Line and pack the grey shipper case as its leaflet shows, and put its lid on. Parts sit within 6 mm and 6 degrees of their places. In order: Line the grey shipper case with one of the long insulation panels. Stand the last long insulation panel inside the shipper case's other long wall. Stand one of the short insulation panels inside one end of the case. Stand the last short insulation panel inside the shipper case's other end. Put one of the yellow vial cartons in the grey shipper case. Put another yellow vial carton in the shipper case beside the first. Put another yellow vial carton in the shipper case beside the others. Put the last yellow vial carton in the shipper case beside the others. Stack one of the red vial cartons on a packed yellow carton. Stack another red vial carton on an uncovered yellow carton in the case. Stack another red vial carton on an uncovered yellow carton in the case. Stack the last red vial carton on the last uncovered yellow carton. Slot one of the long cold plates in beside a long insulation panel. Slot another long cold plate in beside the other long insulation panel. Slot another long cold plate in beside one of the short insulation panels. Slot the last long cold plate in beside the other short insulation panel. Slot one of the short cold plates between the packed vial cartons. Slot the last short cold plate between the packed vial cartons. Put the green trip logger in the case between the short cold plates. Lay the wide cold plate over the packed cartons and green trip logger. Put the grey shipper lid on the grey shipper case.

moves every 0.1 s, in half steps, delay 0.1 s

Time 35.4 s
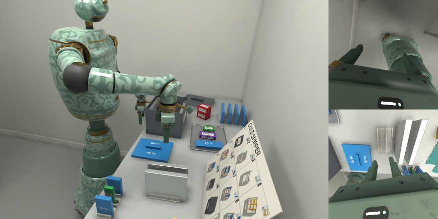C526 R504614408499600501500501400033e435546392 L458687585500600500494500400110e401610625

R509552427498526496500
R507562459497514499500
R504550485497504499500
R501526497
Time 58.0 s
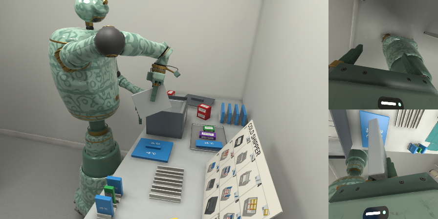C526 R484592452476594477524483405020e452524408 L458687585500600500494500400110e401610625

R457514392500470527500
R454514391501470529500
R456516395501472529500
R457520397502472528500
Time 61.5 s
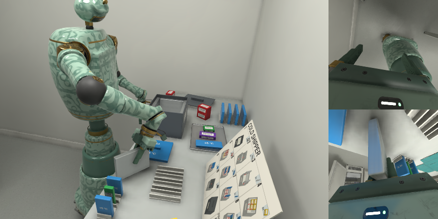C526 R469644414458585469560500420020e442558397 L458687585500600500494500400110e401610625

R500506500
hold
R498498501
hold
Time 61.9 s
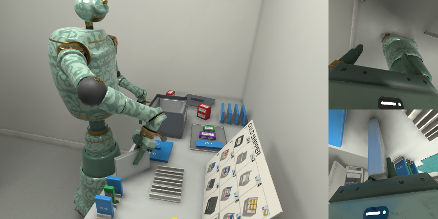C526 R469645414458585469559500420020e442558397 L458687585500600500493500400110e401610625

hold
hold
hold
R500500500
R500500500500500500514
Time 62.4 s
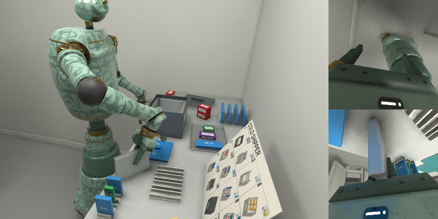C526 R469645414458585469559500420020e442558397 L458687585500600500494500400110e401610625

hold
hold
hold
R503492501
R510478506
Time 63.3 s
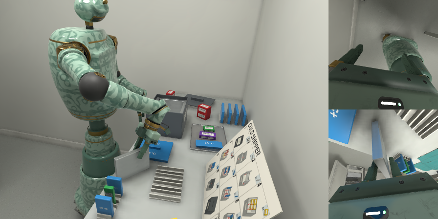C526 R474634418458585469560500420034e445553398 L458687585500600500494500400110e401610625

R530446516502500499500
R532456511508498494500
R538460506514494487500
R546462504516492483500
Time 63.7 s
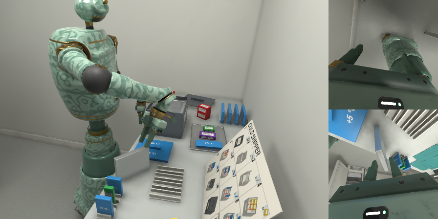C526 R481624421463589473561501421034e446548399 L458687585500600500494500400110e401610625

R553460503519492480500
R555460504519492480500
R551462504517492481500
R539470503515494484500
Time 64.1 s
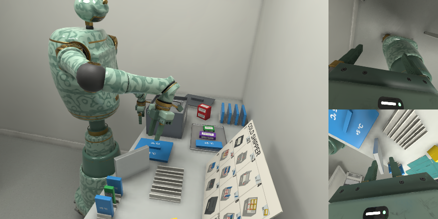C526 R492616422477596483566502425034e444546397 L458687585500600500494500400110e401610625

R526480503510496488500
R512492501
R504498500
R500500500
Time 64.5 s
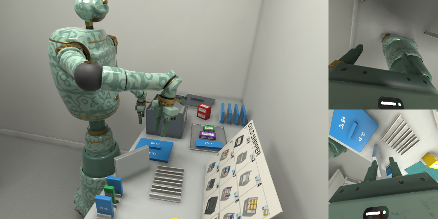C526 R496613422482598487567502426034e443545396 L458687585500600500494500400110e401610625

hold
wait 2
R499500503
hold
hold
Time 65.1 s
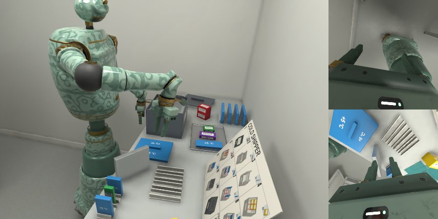C526 R496613422482598487567502426034e443545396 L458687585500600500494500400110e401610625

hold
B497501497
B488505487
B476511473
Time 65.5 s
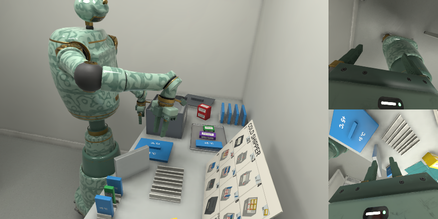C526 R494614422482597487567503425034e440546397 L457687585500600500492500400110e401610626

R492496502 B465517461
B460520456
B461519458
B469515466
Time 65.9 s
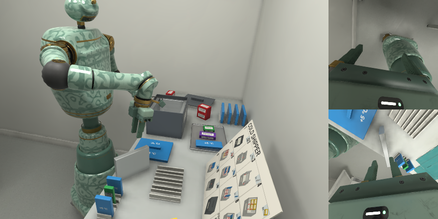C526 R465613420481598489557502418034e410546401 L449687586500600500480500402110e399610633

B481509479
hold
hold
hold
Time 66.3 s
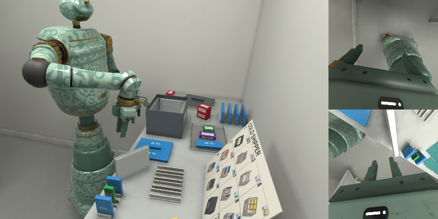C526 R457614420481598490554502416034e401546403 L447687587500600500477500403110e398610635

hold
hold
hold
hold
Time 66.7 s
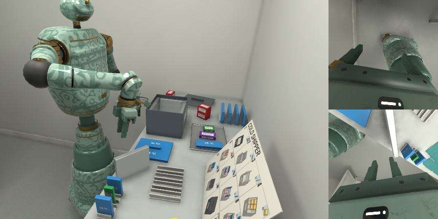C526 R457613420480598490554502416034e401546403 L447687587500600500477500403110e398610635

R514514492504498492500
R530528486508494484500
R538538480512492479500
R542544480513492476500
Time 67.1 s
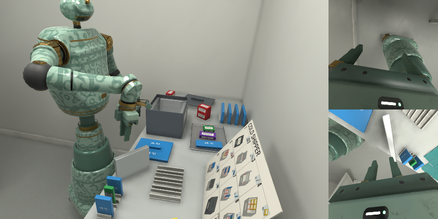C526 R462618417489599495557502418034e400549402 L447687587500600500477500403110e398610635

R536546482510494480500
R523542488507496485500
R511526495
hold
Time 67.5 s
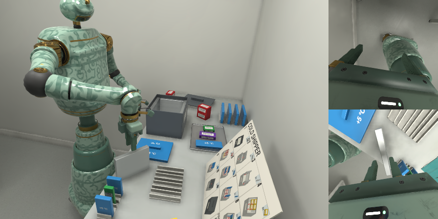C526 R468627415500600500560500420034e399554403 L447687587500600500477500403110e398610635

hold
hold
R500512497
R501524494502502499500
R500528497
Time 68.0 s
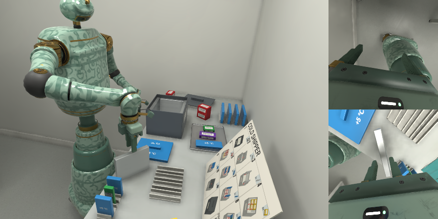C526 R468628414500600500560500420034e399555403 L447687587500600500477500403110e398610635

R500526500
R500520500
R500512500
hold
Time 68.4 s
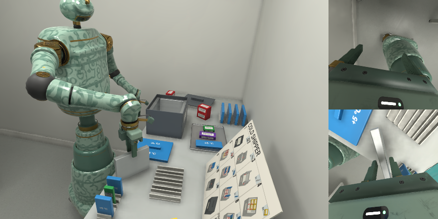C526 R468633414500600500559500419034e400557403 L447687587500600500477500403110e398610635

hold
R500498500500500500497
hold
hold
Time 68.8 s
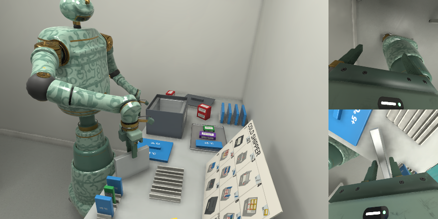C526 R468634414500600500559500420031e400557403 L447687587500600500477500403110e398610635

R498500501500500500497
hold
R498500501500500500497
hold
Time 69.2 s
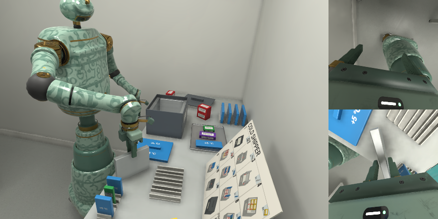C526 R468634414500600500559500420025e400557403 L447687587500600500477500403110e398610635

R500498500500500500497
hold
R500498500500500500497
R500500500
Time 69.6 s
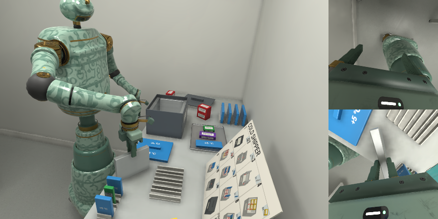C526 R468634414500600500559500420019e400557403 L447687587500600500477500403110e398610635

R500500500500500500497
hold
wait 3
R498474501
R502448506500502500500
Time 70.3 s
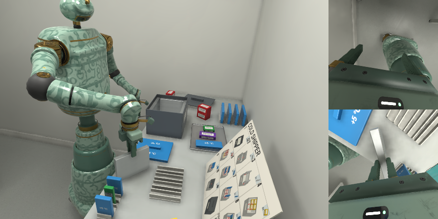C526 R468632414500600501559500419019e399557403 L447687587500600500477500403110e398610635

R513432528500508500500
R522430555498516501500
R531430574498522501500
R534434582500526500500
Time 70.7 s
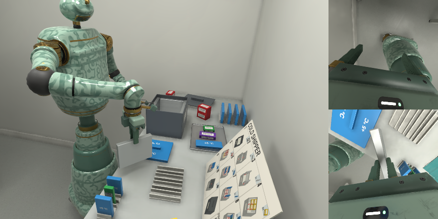C526 R472618423500600500551500414019e403551404 L447687587500600500477500403110e398610635

R536438585500526500500e551462527
R534442586500526500500e555460532
R537442589500528500500
R538446591500528500500
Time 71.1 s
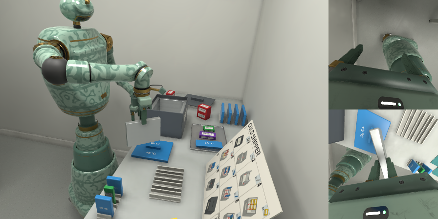C526 R479605442500600500533500406019e415543411 L447687587500600500477500403110e398611635

R539448593502528499500
R536452592500528500500
R538456591500528500500
R540458597500530500500
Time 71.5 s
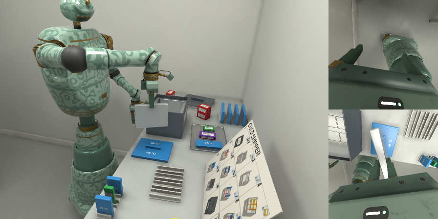C526 R488595461500600500513500401019e427535423 L447687587500600500477500403110e398611635

R539462595502530499500
R540464597502530499500
R540468597500528500500
R539474593499528498500
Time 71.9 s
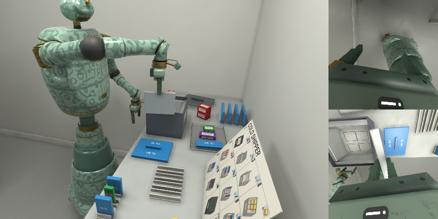C526 R496588481499600500491500400019e437529440 L447687587500600500477500403110e398611635

R530490577500524497500
R520508552502516499500
R510512525
hold
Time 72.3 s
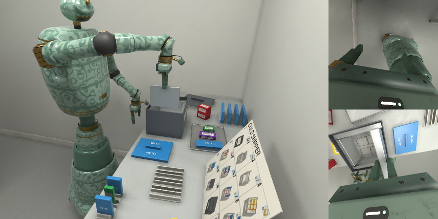C526 R501588493500600500479500402019e442529452 L447687587500600500477500403110e398611635

hold
hold
R496520498498502494500
R493540497497502490500
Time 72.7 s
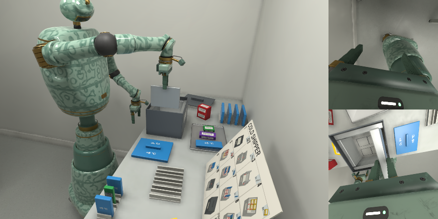C526 R501590493501600500478500402019e442530451 L447687587500600500477500403110e398611635

R493542497499500491500
R493528497499500496500
R496518501
R496514501
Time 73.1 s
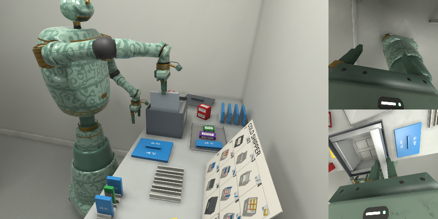C526 R500597493505600499478500402019e441533448 L447687587500600500477500403110e398611635

R498512501
R498510501
R500510500500500503500
R500512500
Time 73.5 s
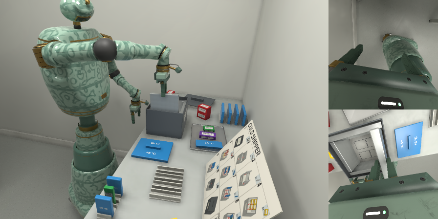C526 R500599493505600499478500402019e442534449 L447687587500600500477500403110e398611635

R501508502500500503500
hold
R500498500
hold
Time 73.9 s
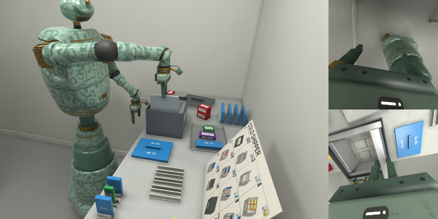C526 R500600493504600499478499402019e442535450 L447687587500600500477500403110e398611635

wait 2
R503514500497500502500
R504532502496500505500
R505550504495500506500
R503562505491500504500
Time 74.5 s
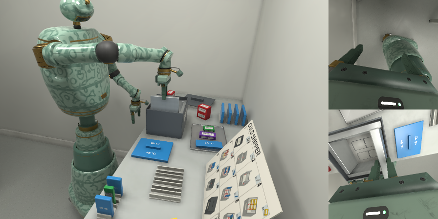C526 R501605493501600497478497403019e444539453 L447687587500600500477500403110e398611635

R502566506490500503500
R501568504491500501500
R501560504494500502500
R500552503496500501500
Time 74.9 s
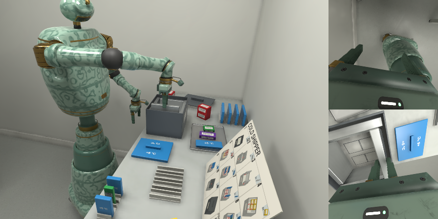C526 R502619494498600490478490403019e446548460 L447687587500600500477500403110e398611635

R499536498497500500500
R499526498
R499514498
Re500494503
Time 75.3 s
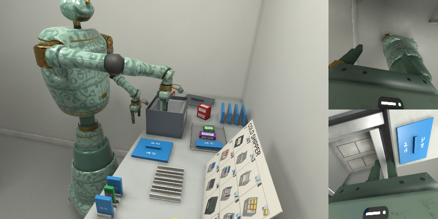C526 R502627494498599489478488403019e446552461 L447687587500600500477500403110e398611635

hold
hold
R500498500500500500505 L518470502500504500496
R500496500 L541438505500510500490
